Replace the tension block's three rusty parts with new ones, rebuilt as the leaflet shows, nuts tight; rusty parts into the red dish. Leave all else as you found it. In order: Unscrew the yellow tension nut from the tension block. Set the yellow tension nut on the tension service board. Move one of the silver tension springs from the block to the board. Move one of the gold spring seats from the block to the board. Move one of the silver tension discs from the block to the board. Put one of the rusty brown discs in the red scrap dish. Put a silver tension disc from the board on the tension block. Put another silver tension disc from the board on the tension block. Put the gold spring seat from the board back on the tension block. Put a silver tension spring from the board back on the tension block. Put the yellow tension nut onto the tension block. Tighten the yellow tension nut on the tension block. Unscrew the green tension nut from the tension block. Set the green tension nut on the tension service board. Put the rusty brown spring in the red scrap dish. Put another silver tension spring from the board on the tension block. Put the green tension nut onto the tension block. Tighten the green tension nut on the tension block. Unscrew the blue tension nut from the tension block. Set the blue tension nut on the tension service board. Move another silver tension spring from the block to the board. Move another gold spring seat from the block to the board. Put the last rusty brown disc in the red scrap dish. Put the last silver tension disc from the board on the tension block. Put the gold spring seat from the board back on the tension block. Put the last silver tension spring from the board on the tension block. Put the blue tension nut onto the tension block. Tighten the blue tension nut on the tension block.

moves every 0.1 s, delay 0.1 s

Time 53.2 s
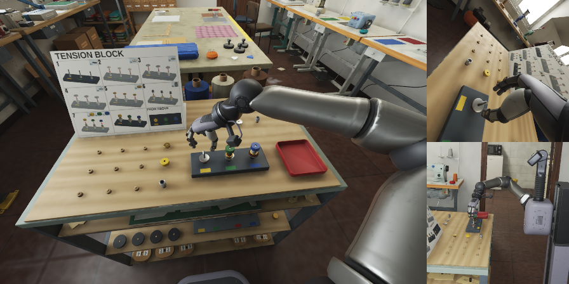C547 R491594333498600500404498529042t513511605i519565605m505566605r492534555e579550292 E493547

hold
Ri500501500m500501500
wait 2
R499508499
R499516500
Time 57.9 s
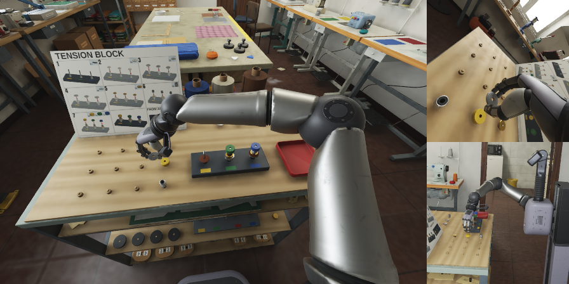C547 R449605332498600500402498518026t513520604i520558605m505558605r492536547e540549307 E493547

R472518499500496501500e474517507
R482516499501496501500e484515505
R491512499e492512504
R496508499
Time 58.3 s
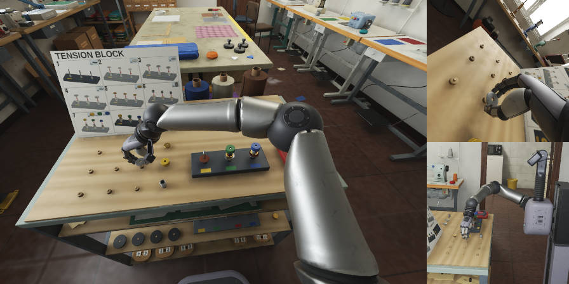C547 R439611332498600500401498514026t513520604i520558605m505558605r492536547e533554309 E493547

hold
hold
R500500499
hold
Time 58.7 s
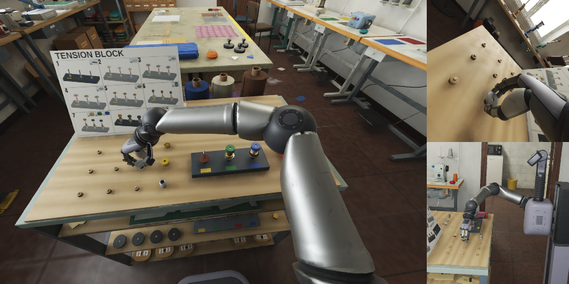C547 R439612332498600501401497513026t513520604i520558605m505558605r492536547e533555309 E493547

hold
R500500500
R500501500
R500502500
R500502500
R500503499
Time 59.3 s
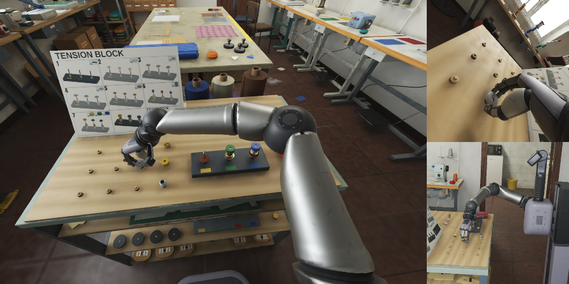C547 R439613332498600501401497513026t513520604i520558605m505558605r492536547e533555309 E493547

R500503499
hold
hold
hold
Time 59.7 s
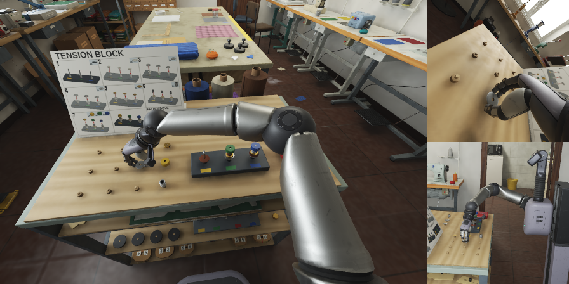C547 R439614332498600501401497513026t513520604i520558605m505558605r492536547e533556309 E493547

R500501499
Rt501508498i499495499m500497499
R499501499t500503500i500498500m500499500
Rt500499500i500501500m500501500
Rt500498500i500502500m500502500
